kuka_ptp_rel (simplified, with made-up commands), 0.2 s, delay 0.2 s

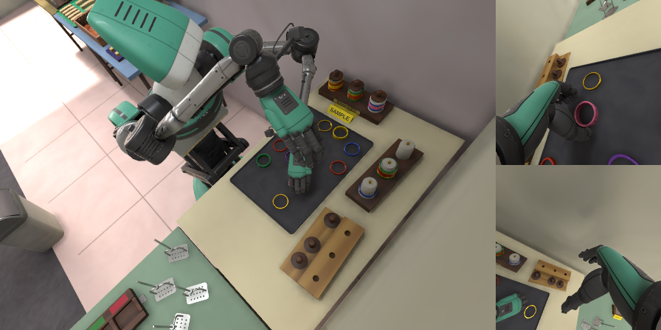R joints 133 6 -76 52 -106 102 -128, 586 -17 472, 0 0 -100, 99 -17 0, 96, tips 15 -12 123, 21 106 124, 4 106 125, -13 107 122, -28 104 102. L joints 89 51 -90 112 76 -47 7, 490 60 42, 0 0 -100, -55 83 0, 70, tips 15 -4 124, 21 -89 126, 4 -89 125, -13 -89 122, -27 -91 109. Torso joints 202. Base. Camera 816 -288 985, -46 26 -85, 73 66 -20

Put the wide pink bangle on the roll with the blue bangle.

R: PTP_REL {A1 -0.01, A2 -0.04, A3 -0.01, A4 -0.09, A5 -0.01, A6 -0.03, A7 -0.04}
L: PTP_REL {A1 -0.89, A2 -0.24, A3 -0.36, A4 -0.52, A5 -0.83, A6 0.80, A7 -0.10}
L: GRIP(69.6)
L: SET_thumb({thumb_x -0.1, thumb_y -1.0, thumb_z 0.0})
L: SET_ring({ring_x 0.0, ring_y 1.2, ring_z 0.0})
L: SET_little({little_x 0.0, little_y 1.4, little_z 0.0})
